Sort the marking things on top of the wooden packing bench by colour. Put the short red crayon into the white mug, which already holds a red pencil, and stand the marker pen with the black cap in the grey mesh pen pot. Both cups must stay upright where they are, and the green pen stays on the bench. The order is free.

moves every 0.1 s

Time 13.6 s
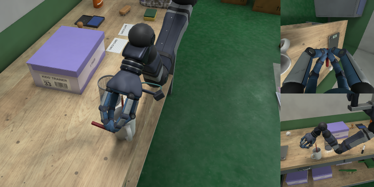C545 R483630349469565430419443483005t500490645i510502646m501511646r490499646e515648420

R503481511486504501500m497487493r513506493
R502488507491503501500
R501494503
Ri484496491r514507492
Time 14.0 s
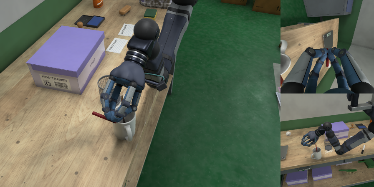C545 R484625351465556425419441493005t500490645i510502646m501511646r490499646e516651422

hold
hold
hold
Rt499508496m496487493r513508493
R500501500
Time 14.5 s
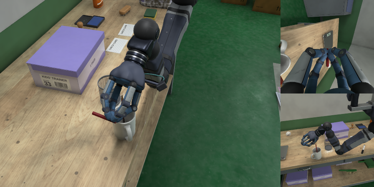C545 R484625351466556425419441493005t500490645i510502646m501511646r490499646e516651422

Re502500504
hold
Re503499506
Re503498506
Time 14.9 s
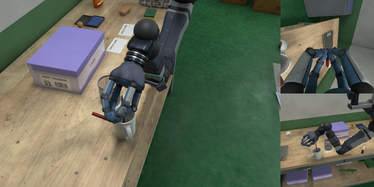C545 R484625351465556425420441493005t500490645i510502646m501511646r490499646e517651423

Re503497507
Re504498508
Re504497509
R500501500e505496510
